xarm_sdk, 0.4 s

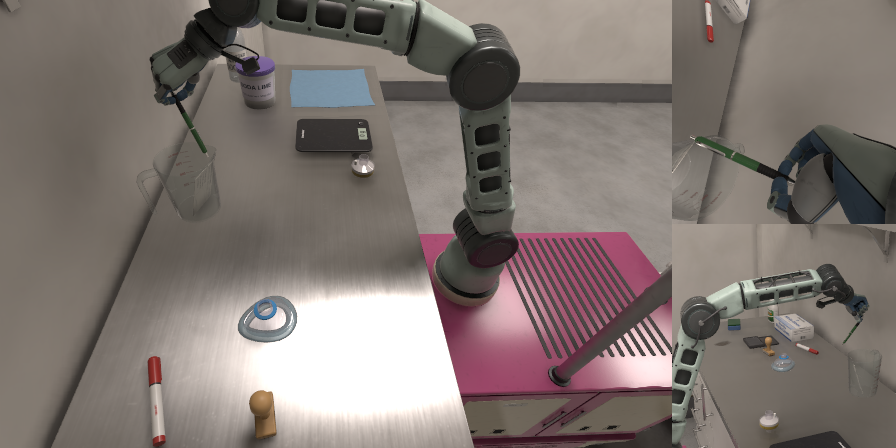R 962 -86 276, 42 -33 -84, 67 74 4, 0, tips 15 29 90, 16 45 92, 5 37 54, -9 35 48, -18 35 44. Camera 695 560 619, -5 -69 -72, -100 4 3
arm.set_servo_cartesian([962.3, -85.9, 275.9, 177.1, 32.5, 136.7])
arm.set_gripper_position(1)
arm.move_thumb(15.1, 28.6, 90.0)
arm.move_index(15.8, 45.3, 91.7)
arm.move_middle(5.3, 37.2, 54.3)
arm.move_ring(-8.6, 35.3, 48.5)
arm.move_little(-18.4, 34.7, 44.0)

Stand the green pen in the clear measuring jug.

arm.set_servo_cartesian([992.5, -89.5, 281.4, 176.2, 45.2, 148.4])
arm.set_gripper_position(0)
arm.move_thumb(15.5, 32.7, 88.3)
arm.move_index(16.2, 41.2, 89.5)
arm.move_middle(5.3, 36.9, 54.8)
arm.move_ring(-8.7, 35.3, 48.5)
arm.move_little(-18.0, 35.3, 43.2)
